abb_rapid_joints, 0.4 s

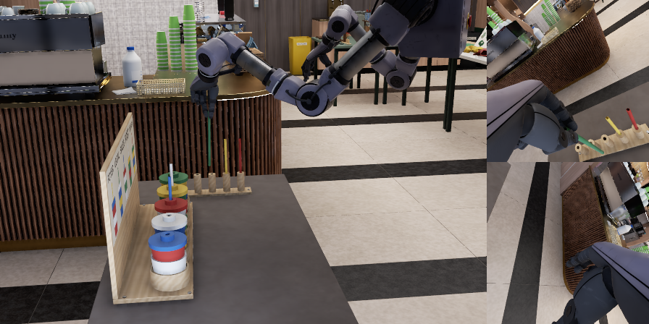R joints 15 32 132 -164 115 -171, 420 -300 335, -12 -29 -95, 99 -8 -10, 96, tips 15 -12 123, 26 105 124, 5 106 125, -16 106 122, -40 102 103. L joints 38 0 85 27 -95 -39, 627 191 286, 1 0 -100, -68 74 -1, 1, tips 15 -39 125, 21 -53 126, 5 -56 125, -11 -40 64, -27 -37 58. Torso joints 594. Base. Camera -201 1726 670, 40 -86 -30, -91 -42 -2
T_ROB_R: MoveAbsJ [15.3,31.9,131.9,-163.8,115.3,-170.6], vmax, fine, tool0;
T_ROB_R: g_MoveTo 96.0;
T_ROB_R: Set_thumb [15.0,-12.0,123.1];
T_ROB_R: Set_index [25.9,105.4,124.4];
T_ROB_R: Set_middle [5.0,106.3,125.3];
T_ROB_R: Set_ring [-16.1,106.2,121.7];
T_ROB_R: Set_little [-39.7,102.0,103.2];
T_ROB_L: MoveAbsJ [37.7,0.0,84.9,26.6,-94.7,-38.5], vmax, fine, tool0;
T_ROB_L: g_MoveTo 0.8;
T_ROB_L: Set_thumb [14.9,-38.5,124.9];
T_ROB_L: Set_index [20.9,-52.9,125.7];
T_ROB_L: Set_middle [5.0,-55.7,125.0];
T_ROB_L: Set_ring [-11.4,-40.0,63.6];
T_ROB_L: Set_little [-27.0,-37.5,58.0];
Set_torso [593.6];
Set_base [0.0,0.0,0.0];

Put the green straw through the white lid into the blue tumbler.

T_ROB_R: MoveAbsJ [15.3,31.8,132.0,-164.0,115.3,-170.7], vmax, fine, tool0;
T_ROB_L: MoveAbsJ [36.1,12.8,97.2,37.7,-101.9,-28.6], vmax, fine, tool0;
T_ROB_L: g_MoveTo 0.0;
T_ROB_L: Set_thumb [15.2,-41.4,124.6];
T_ROB_L: Set_index [20.7,-51.2,125.4];
T_ROB_L: Set_middle [5.0,-54.6,124.5];
T_ROB_L: Set_ring [-11.3,-40.0,63.5];
T_ROB_L: Set_little [-27.0,-37.5,58.4];
Set_base [0.0,-0.1,0.0];
